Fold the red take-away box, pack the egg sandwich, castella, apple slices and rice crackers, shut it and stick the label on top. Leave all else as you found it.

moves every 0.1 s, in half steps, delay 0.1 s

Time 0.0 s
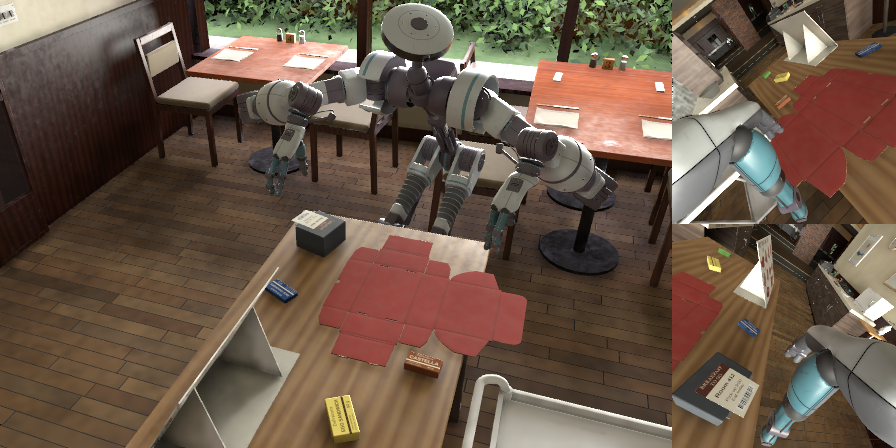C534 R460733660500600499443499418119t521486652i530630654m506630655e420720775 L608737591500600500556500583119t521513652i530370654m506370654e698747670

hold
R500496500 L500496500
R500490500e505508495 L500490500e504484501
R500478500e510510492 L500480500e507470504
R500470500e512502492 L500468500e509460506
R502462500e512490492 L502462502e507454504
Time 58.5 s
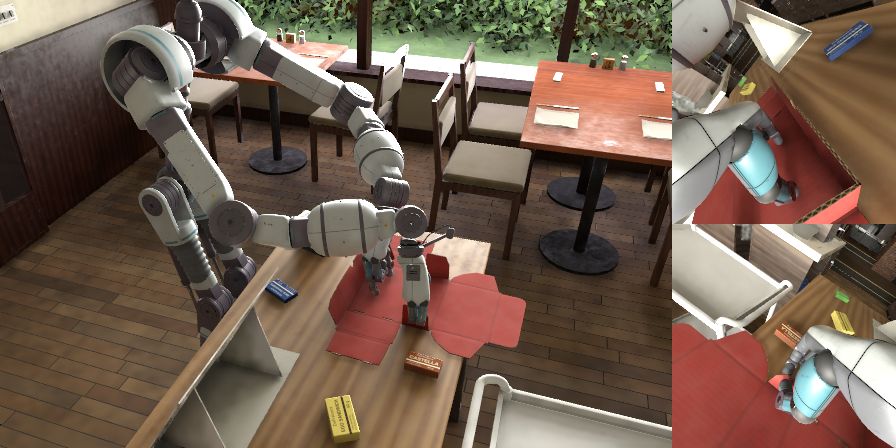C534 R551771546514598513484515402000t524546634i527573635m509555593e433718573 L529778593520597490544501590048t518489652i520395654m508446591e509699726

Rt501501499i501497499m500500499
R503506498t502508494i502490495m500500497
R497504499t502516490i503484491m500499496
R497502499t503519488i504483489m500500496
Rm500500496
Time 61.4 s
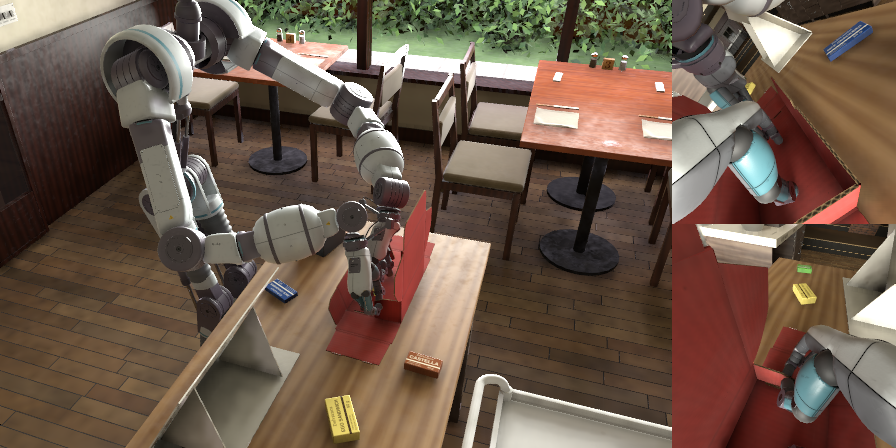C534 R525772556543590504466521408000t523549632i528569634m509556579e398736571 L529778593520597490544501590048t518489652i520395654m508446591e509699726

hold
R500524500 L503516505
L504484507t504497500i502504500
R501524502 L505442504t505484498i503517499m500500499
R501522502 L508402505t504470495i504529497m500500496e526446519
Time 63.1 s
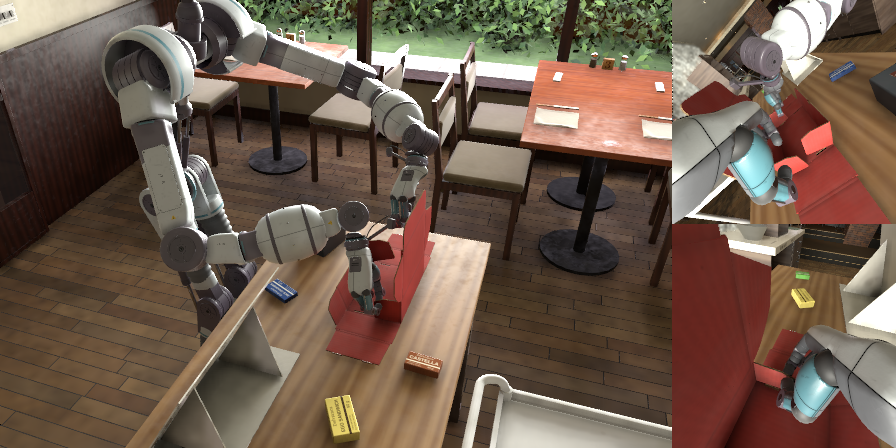C534 R524773556541591499465515408000t524549631i528568633m509556579e399736571 L547751624509598481540514591024t524473633i525411635m508446592e513690759

hold
hold
hold
R502502499500500500500 L502502499
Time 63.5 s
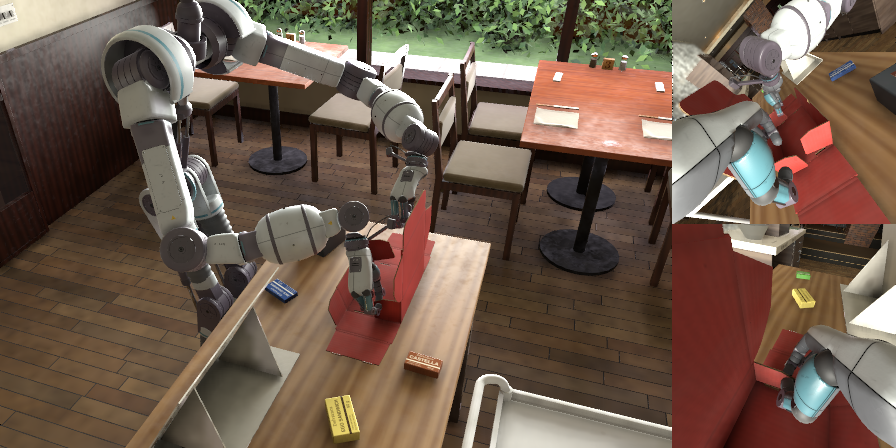C534 R524773556541591500466515407000t524549631i528568633m509556579e399736571 L547751624509598481540514591026t524474633i525410635m508446593e513690759

hold
L502502499
hold
hold
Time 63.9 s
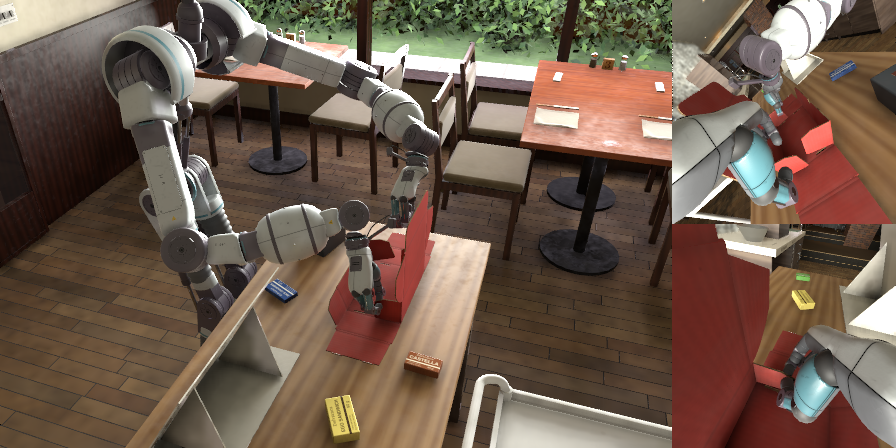C534 R525772556541591499465514407000t524549632i528569634m509556579e399736571 L547751624510598481540514591026t524474633i525410635m508446593e513689759

R501514502499500503500 L515512524498498504500
R499518503494500506500 L531516549493498507500
R500522504492500505500 L541520566491496508500
R501524506492500505500 L540522564491496508500
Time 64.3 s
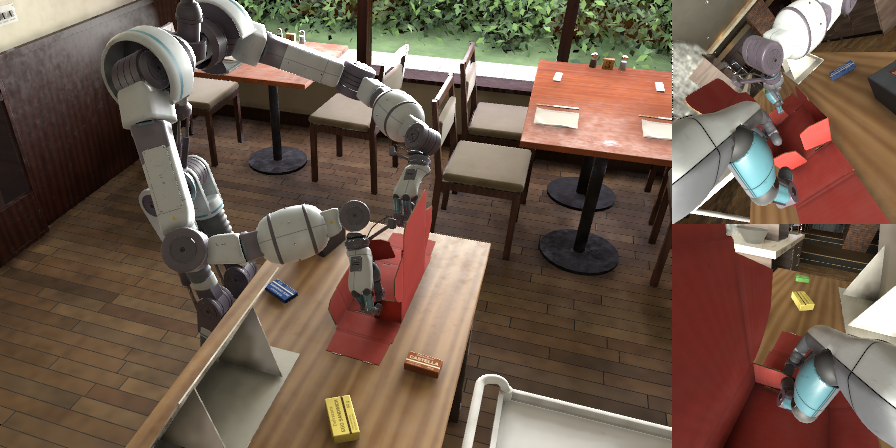C534 R524773555540592497465511407000t523549632i528569634m509556579e400735571 L550752628508598479539516591026t524474633i525410635m508446593e512691762

R500526504490500506500 L540542564494496509500e481522533
R500526504488500507500 L536568562494498509500e480530524
R500526504493498507500 L534588554e479538511
L524596542e479540501
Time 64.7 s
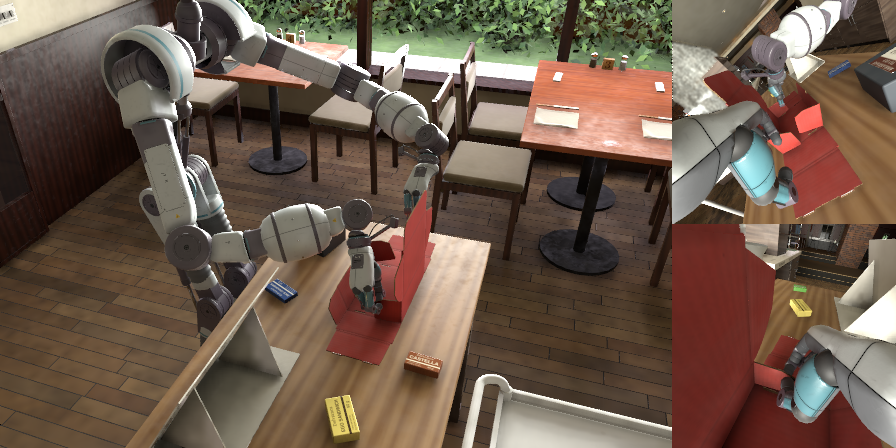C534 R524773556537592488465502406000t524549631i528569633m509556579e402735572 L558759642503596474536524590026t524474633i525410635m508446593e507696769

L513562520
R499524503501500502500
hold
L501502497
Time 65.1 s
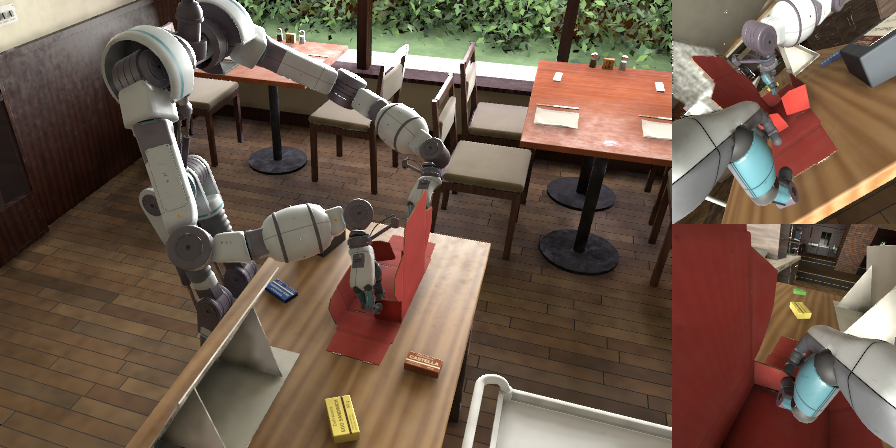C534 R524773556535593487465500406000t524549631i528569633m509556579e402735571 L560772648502596473535525590027t524474633i525410635m508446593e504702769

hold
hold
L502498499
hold
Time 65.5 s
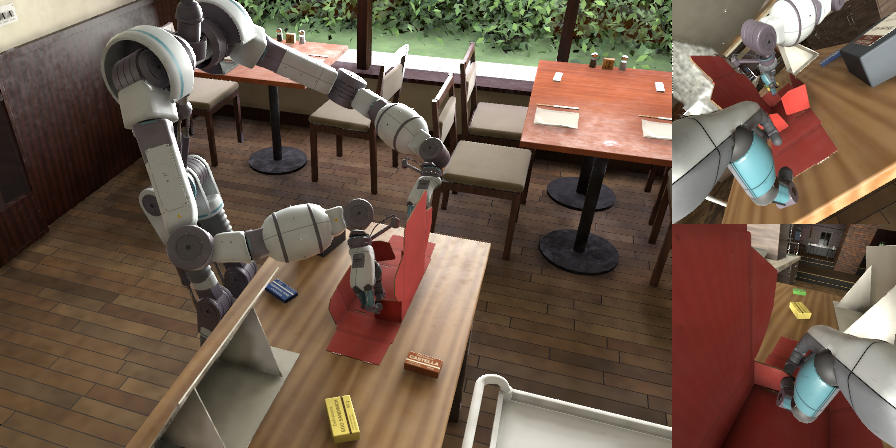C534 R524773556535593487465500406000t524550631i528569633m509556579e402735572 L560772648502596473535524590027t524474633i525410635m508446593e505701769

hold
hold
L502534499
L503564501
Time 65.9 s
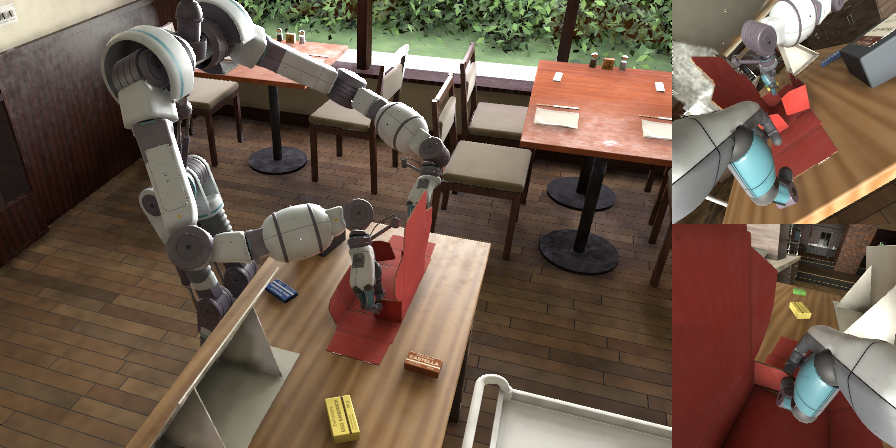C534 R524773556535593487465500406000t524550631i528569633m509556579e402735572 L560772648502596473535524590027t524474633i525410635m508446593e505701769

L502570499
L502544496
L501522490
L495514484e501502490
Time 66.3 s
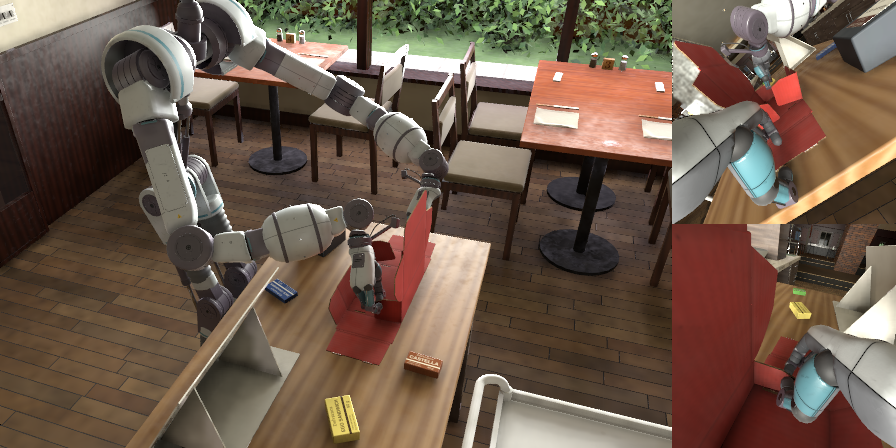C534 R524773556535593487465500406000t524550631i528569633m509556579e402735572 L560782648502596473535524590026t524474633i525410635m508446593e502707766

R501524502 L490514473e503502486
L490512469
L492504476
L497492488497500502500t501500502
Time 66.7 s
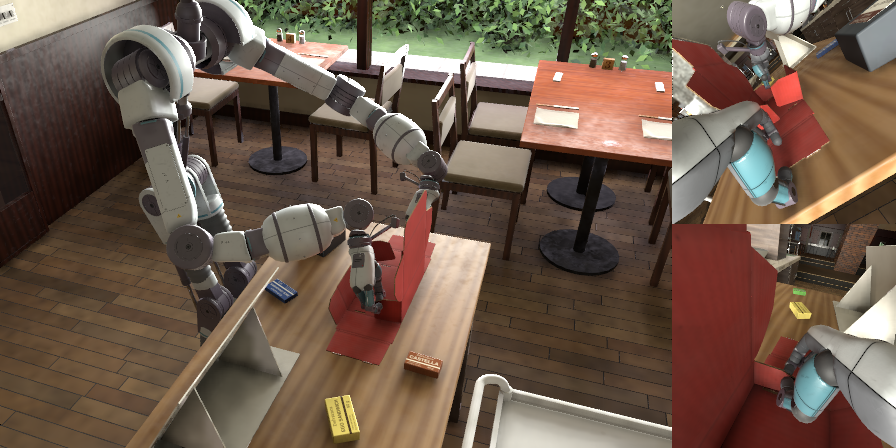C534 R524773556535593487465500406000t524550631i528569633m509556579e403735572 L559783644503597474535523591027t524474632i525410635m508446593e503706763

L498484489494500501500t501499501
L497474488494500501500
L496468486494500501500t500497499
L494466483495502503500t500497498
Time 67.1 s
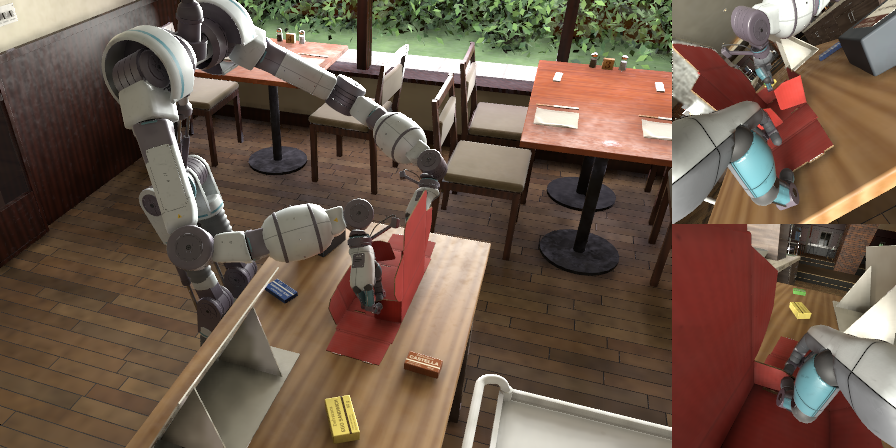C534 R524773556535593487465500406000t524550631i528569633m509556579e402735571 L559779644502596472535525590029t524477635i525410635m508446593e503706765

L490466476t500496498
L489466471497500502500t500496498e508486497
L491480475t500495498
hold
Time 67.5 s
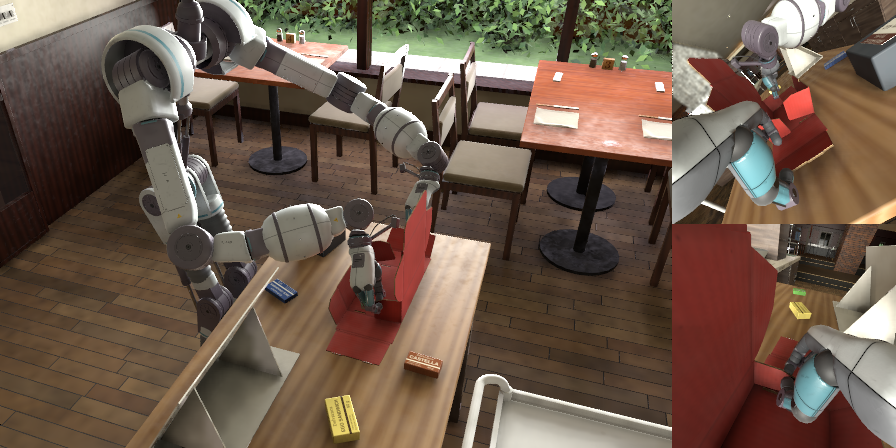C534 R524773556535593487465500406000t524550631i528569633m509556579e402735571 L558771641502595470535528590028t524476634i525410635m508446593e504703766

hold
hold
L492496479
L486486466
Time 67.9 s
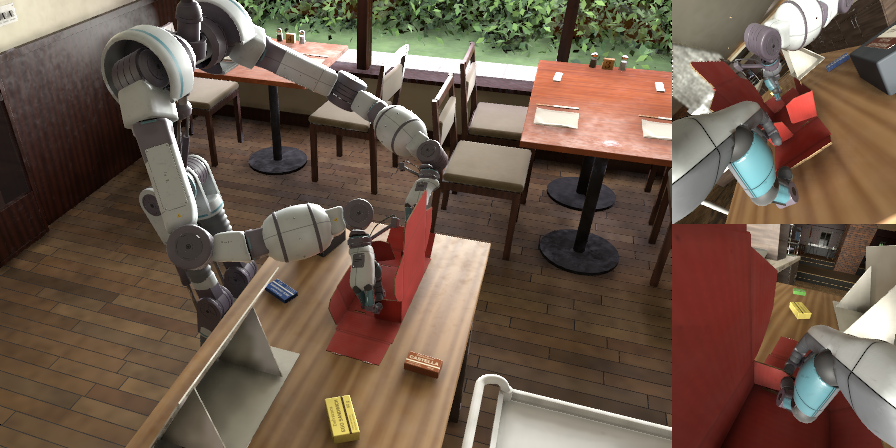C534 R524773556535593487465500406000t524550631i528569633m509556579e402735572 L558770640502595470535528589026t524474632i525410635m508446593e505702766

L484482458
L487488464t501498501
L499488494508500497500
L512490530517500494500t501499502
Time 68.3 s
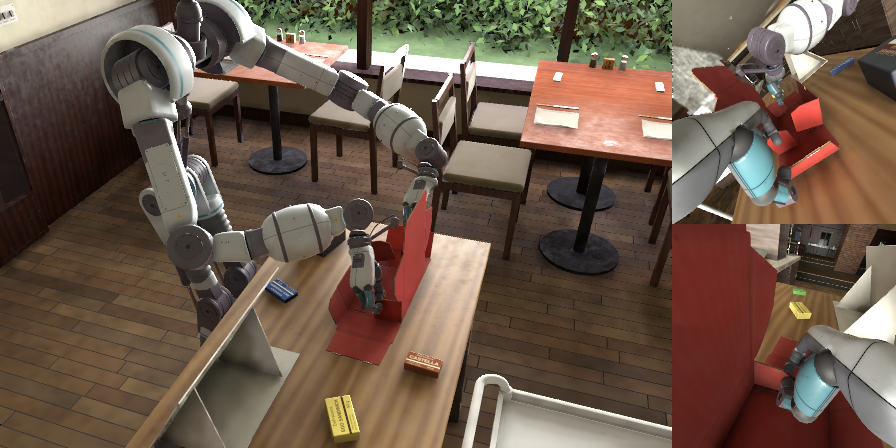C534 R524773556535593487465500406000t524550631i528569633m509556579e402735572 L555765635501595470535528589025t523473631i525410635m508446593e506701763

L525508555511500495500t501501501e506478532
L526536561498500501500t500502501e489508531
L524566553490500506500t500502500e476538518
L519574535487500506500e471548502
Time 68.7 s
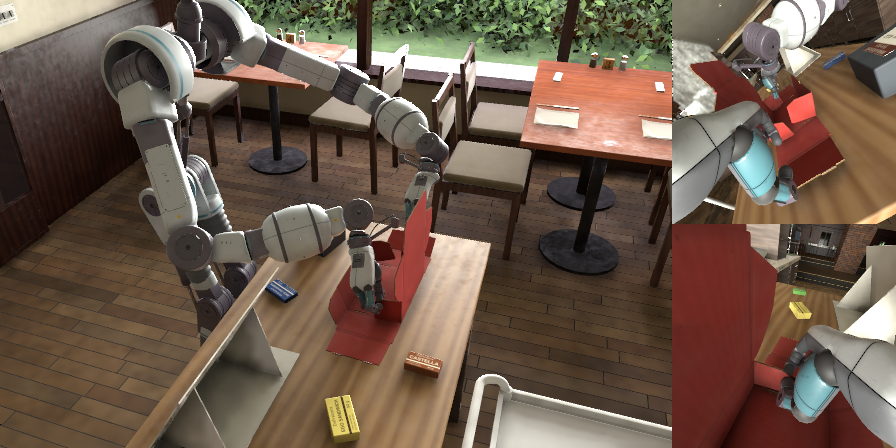C534 R524773556535593487465500406000t524550631i528569633m509556579e403735572 L558767644504597476536522591025t525473633i525410635m508446593e507698768

R503516501 L506570506487500506500e474548485
R506508499 L494552480489500505500e480540475
R508502497 L487524461490500504500e490526473
R510494496 L485498457494500501500e496508479
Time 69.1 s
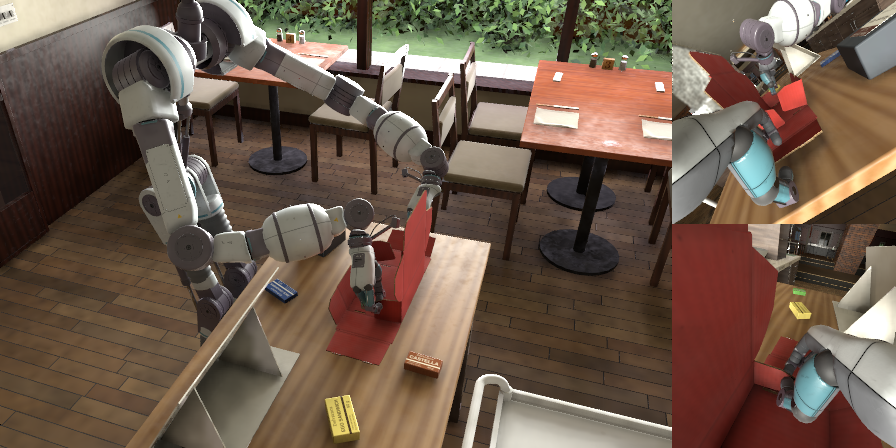C534 R524773555535593487465500406000t524550631i528569634m509556579e403735571 L560780646499594466535532588026t525474633i525410635m508446593e502708766

R506496499 L486466459e505492490
L487442464e513478499
L484430463504498500500e520466502
L481428462506500499500t499500500e525460499
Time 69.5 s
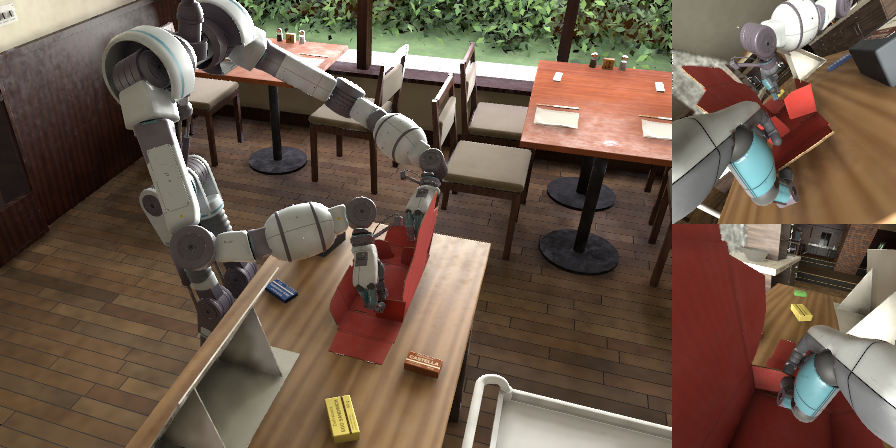C534 R526771555535593487465500406000t524550632i527569634m509556579e404734571 L557774638499593464535534587026t525474633i525410635m508446593e503707764

L488450472506500499500e517470497
L494488490503500501500
hold
hold
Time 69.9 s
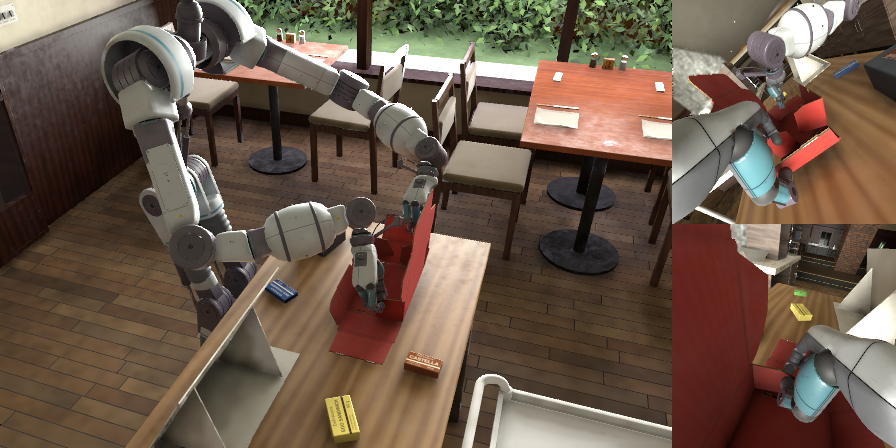C534 R526771555535593487465500406000t524550632i527569634m509556579e404734571 L555763633500595467535530589027t524474633i525410635m508446593e506701763

hold
L500502500
L498502501
hold
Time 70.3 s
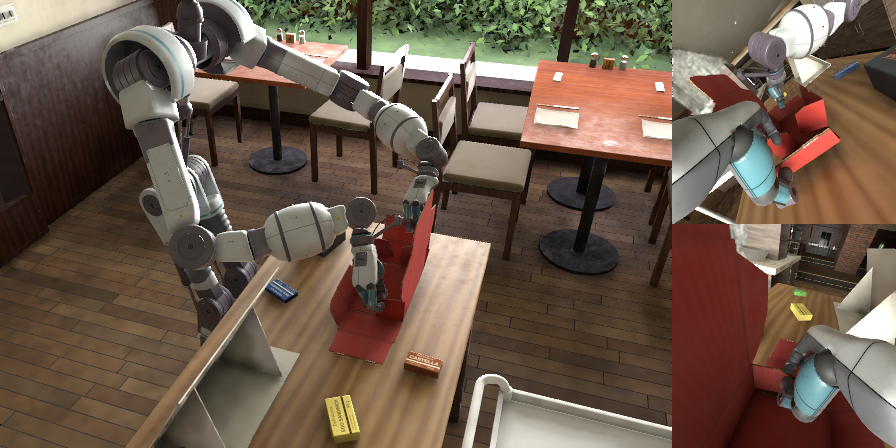C534 R526771555535593487465500406000t524550632i527569634m509556579e404734571 L555763633500594467534531589027t524474633i525410635m508446593e506701764

hold
Lt500500499
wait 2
L484472475502498499500
L469444446503494498500
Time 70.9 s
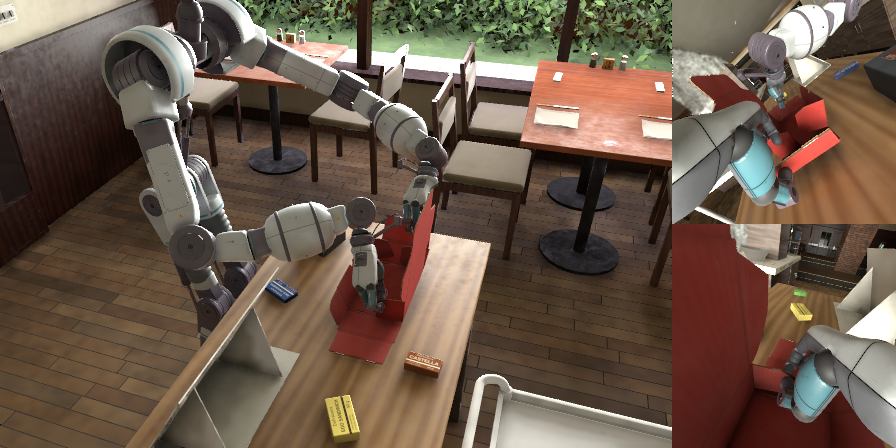C534 R526771555535593487465500406000t524550632i527569634m509556579e404734571 L555763633500594467534531589027t524475633i525410635m508446593e506701764

L461432423503496498500t501500500e524464471
L463450417e524472455
L467472417498500501500t500499500e516490446
L470490422497500502500e508502445
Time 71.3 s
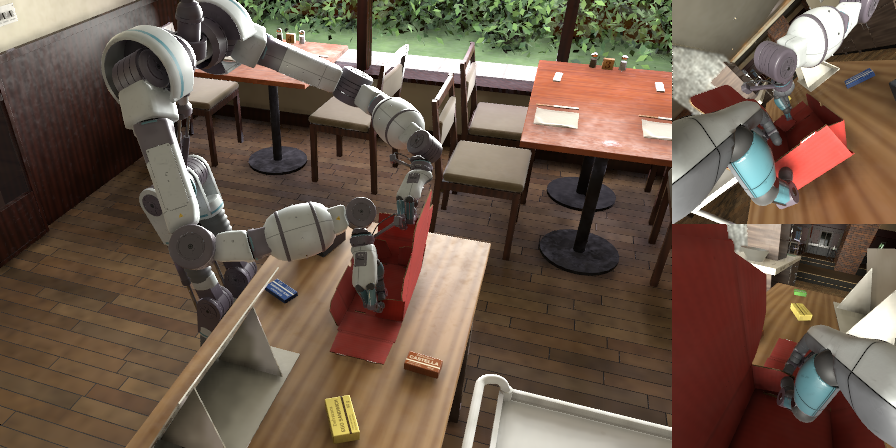C534 R526771555535593487465500406000t524550632i527569634m509556579e404734571 L548752620502595469533529590027t525475633i525410635m508446593e510695758

L473508427500500500500
L475520430506500499500
L477532437511500495500t500500501
L484532451513500494500t500502501i500498500
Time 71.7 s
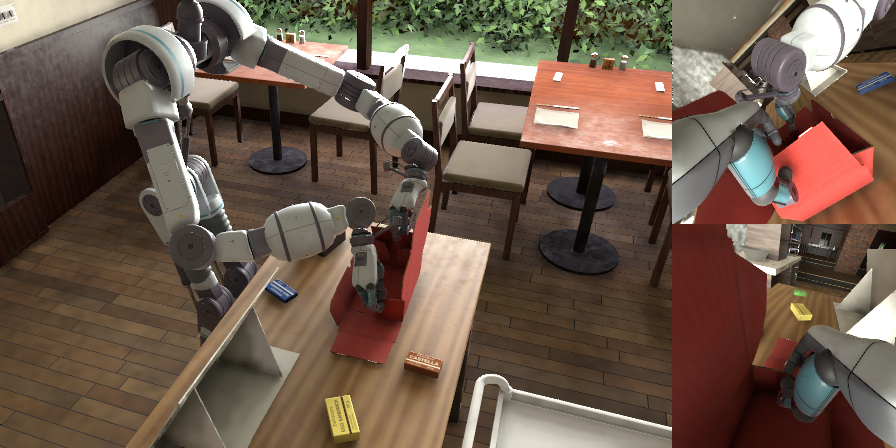C534 R526771555535593487465500406000t524550632i527569634m509556579e404734571 L543752604501595470533528590026t524474633i525410635m508446593e512696746

L499500503503500498500t499506506i499495505
L521460556492500503500t500511512i497492510e501492563
L535450594486500504500t498514516i497492513e497492596
L536460603488500503500t497510513i498491513e490496598
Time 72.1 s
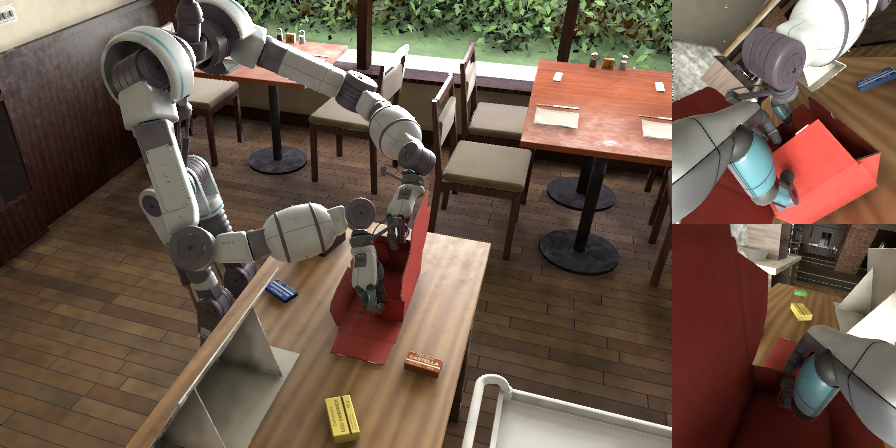C534 R526772555535593487465500406000t524550632i527569634m509556579e404734571 L542752603503596473533525591035t523480640i523404641m508446593e512694745

L534470604491498501500t499509508i500494508e487496596
L532474600496496500500t500507503i500490504e484492592
L529484595498488508500t501507501i500489501e483492586
L523496589499478517500t500510500i500488500e480494581
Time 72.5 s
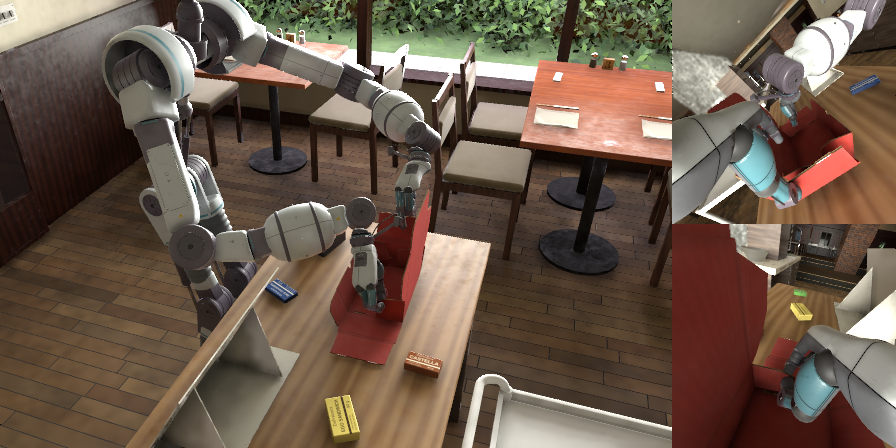C534 R526771555535593487465500406000t524550632i527569634m509556579e404734571 L549744624503594466531531590055t522494653i521392654m508446593e510692765

L516506582500474523500t499511500i500490500e478498575
L515508573500472526500t499511499i500491499e477496566
L511512566500472526500t500507499i500494499
L509516563500470526500
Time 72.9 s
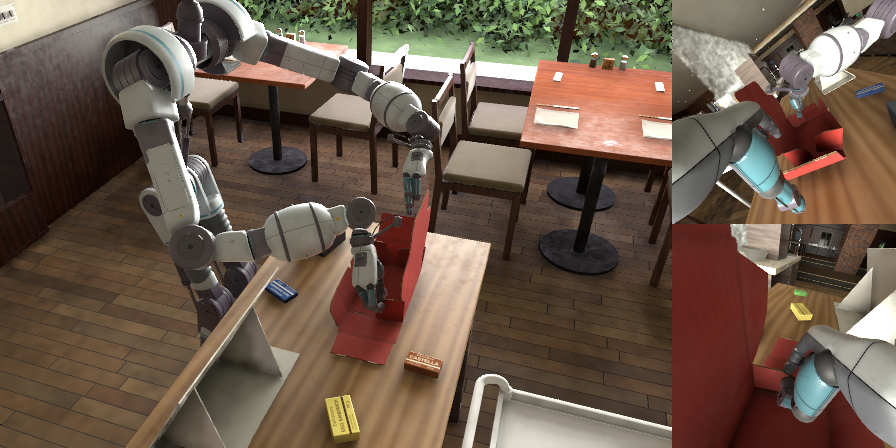C534 R526772555535593487465500406000t524550632i527569634m509556579e404734571 L552744641496594466511534593076t521508653i521377654m508446593e506691780

L504528559499468522500
L501540551496466517500
L498548546493466511500
L496548538492466510500
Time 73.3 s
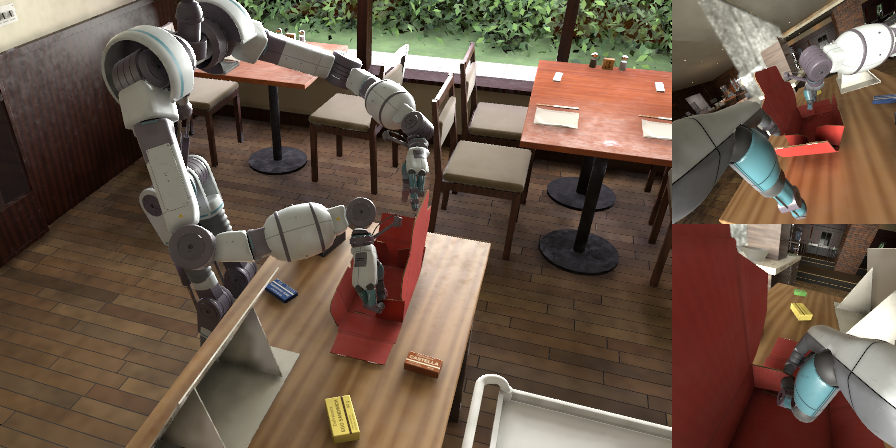C534 R526771555535593487465500406000t524550632i527569634m509556579e404734571 L553749653489592463484535592082t521511653i521373654m508446593e500692792

L496532524494478506500e481500533
L498512508
hold
hold
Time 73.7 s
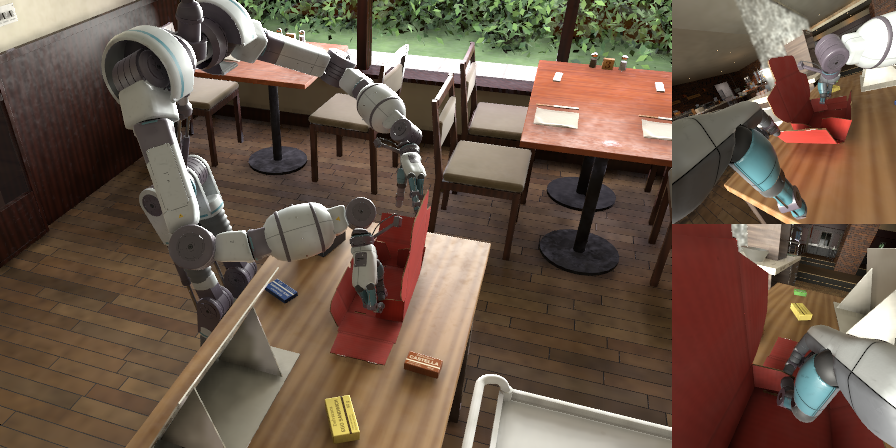C534 R526772555535593487465500406000t524550632i527569634m509556579e404734571 L553756658491590457468538587082t521511653i521373654m508446593e496692799

hold
L476522503501490502500
L452540506500482504500
L444542509498480504500
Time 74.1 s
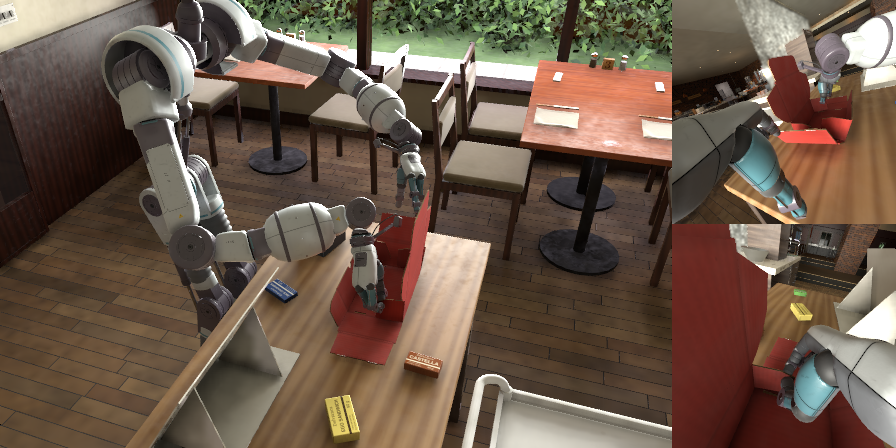C534 R526771555535593487465500406000t524550632i527569634m509556579e404734571 L551757658492590458466537586081t521511653i521373654m508446593e495692800

R500502500 L453532508497482502500
L459528502499486503500e482510516
L464510487498486504500e463552509
L473490472498482504500
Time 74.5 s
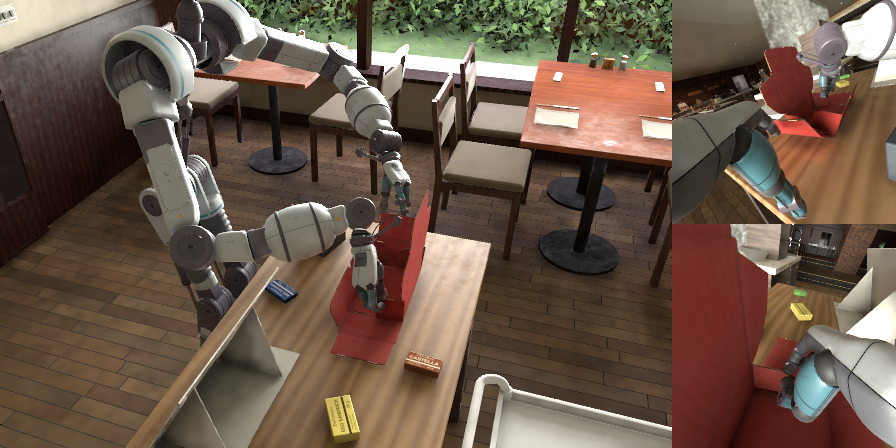C534 R526772555535593487465500406000t524550632i527569634m509556579e404734571 L541764660495590456455538581082t521511653i521373654m508446593e493690805

L479476466498480504500
L483472461497478502500
L476472447496474500500
L469474435494470501500
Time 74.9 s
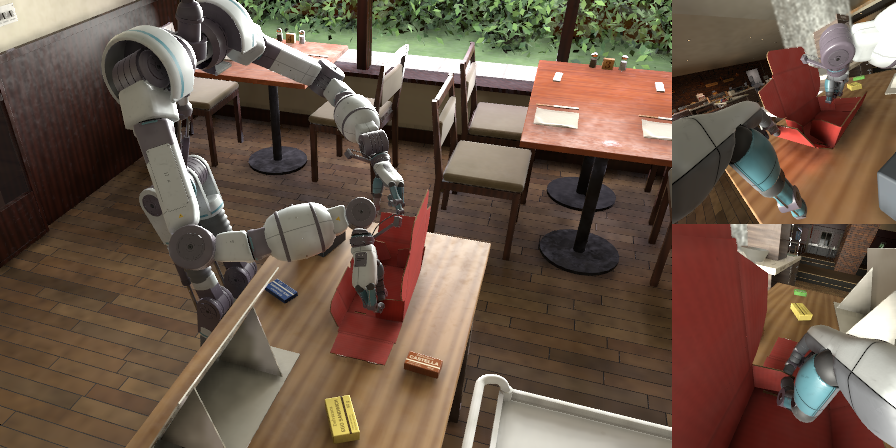C534 R526771555535593487465500406000t524550632i527569634m509556579e404734571 L536760653498588453443538573081t521511653i521373654m508446593e483707803

L466478427493468500500
L468484426492468498500
L472494433491470496500
L476502442492472495500i501499500
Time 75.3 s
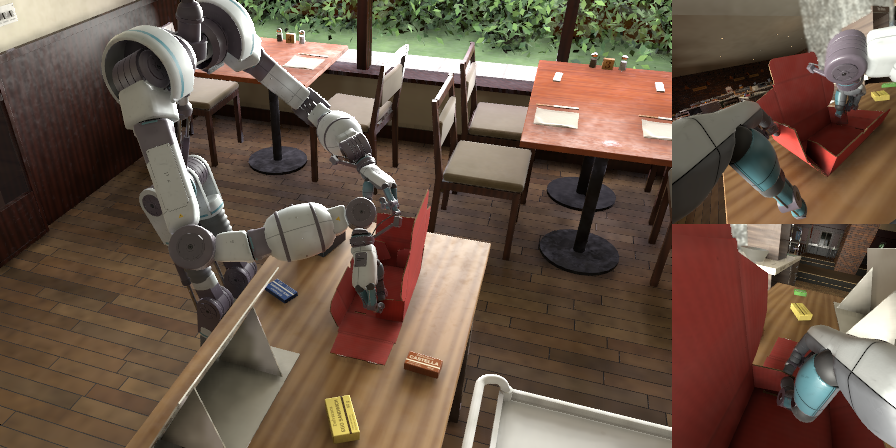C534 R526771555535593487465500406000t524550632i527569634m509556579e404734571 L530756639507586449429540558081t522511653i521373654m508446593e469731790

L480506453494478494500e431570427
L486506462496484493500i501500500
L492506476
L495506489499496498500
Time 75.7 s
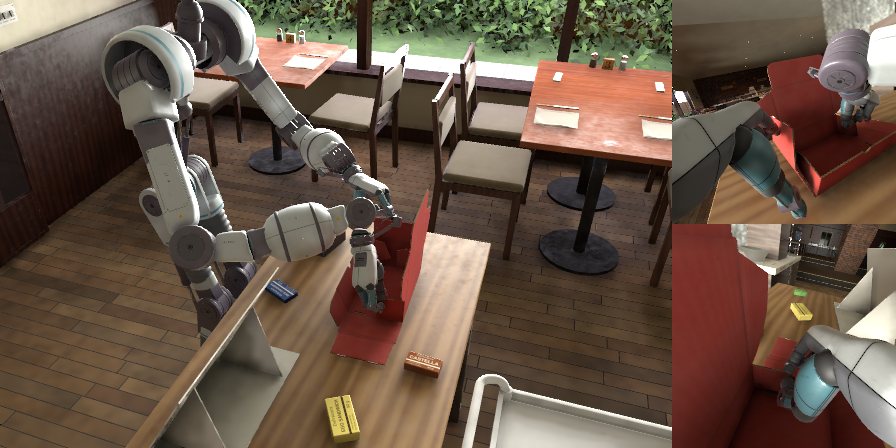C534 R526771555535593487465500406000t524550632i527569634m509556579e404734571 L526756629518583447422545544082t522511653i522373654m508446593e455746775

hold
hold
hold
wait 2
Li500501500
